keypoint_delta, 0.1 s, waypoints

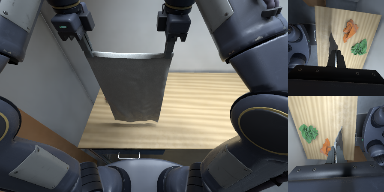R 79 181 347, -1 99 14, 0 14 -99, 5. L -183 181 353, 1 99 14, 1 -14 99, 5. Base. Head 0 49. Camera 1511, 0 75 66, 100 0 0

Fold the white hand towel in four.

R500500501501500494501499503 L500499502499502492499500501 B500501500 E500501
